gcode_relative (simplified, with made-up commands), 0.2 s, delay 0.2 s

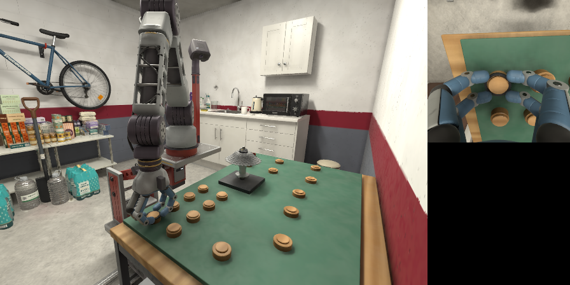R 574 -380 20, 0 -1 -100, 1 100 -1, 24, tips 19 -21 130, 18 19 129, -18 18 129, -18 -19 129. Camera 994 -658 359, -59 77 -24, 80 61 1

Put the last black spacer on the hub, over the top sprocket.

G91 G1 X1.0 Y4.8 Z13.3 A0.0 B0.0 C0.0 S8.6
M100 (thumb) 0.0 1.4 0.2
M100 (index) 0.0 -2.7 0.2
M100 (middle) 0.0 -0.9 0.6
M100 (ring) 0.0 1.3 0.9
